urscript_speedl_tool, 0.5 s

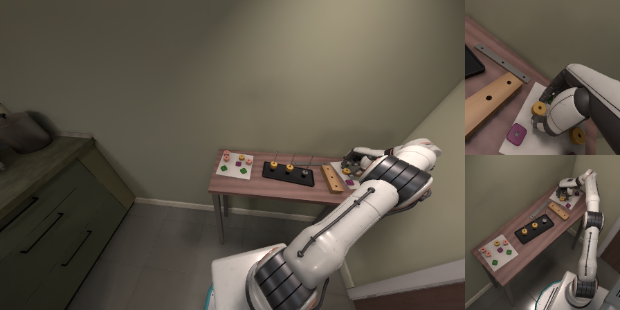R 638 650 568, -18 98 -2, -13 0 99, 19, tips 22 38 177, 22 95 178, 9 62 105, -14 57 94, -30 55 84. Base. Camera 683, 0 69 73, 100 0 0

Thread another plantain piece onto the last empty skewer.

speedl(in_tool([0.009, 0.000, -0.016, 0.00, 0.00, 0.00]), a=5)
rq_move(252)
set_thumb([0.000, 0.017, -0.004])
set_index([0.002, -0.015, -0.003])
set_middle([0.000, 0.000, -0.017])
set_ring([0.000, 0.000, -0.015])
set_little([0.002, 0.001, -0.013])
set_base([0.000, 0.000, 0.000])
